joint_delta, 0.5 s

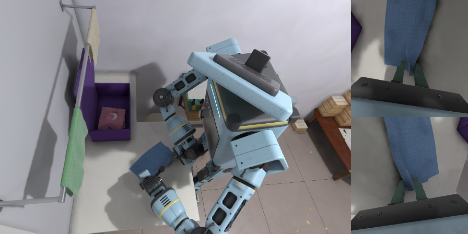R joints 70 -10 -120 101 -133 101 87, 223 33 26, 38 -27 -88, 51 -73 45, 24. L joints 59 48 -87 104 -114 45 -92, 389 148 26, 13 -45 -88, -51 73 -45, 23. Torso joints 512. Base. Camera 419 498 1139, -18 -54 -82, -98 12 13

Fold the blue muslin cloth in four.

R499506518517501484503503 L515508496520499551525503 B500500500
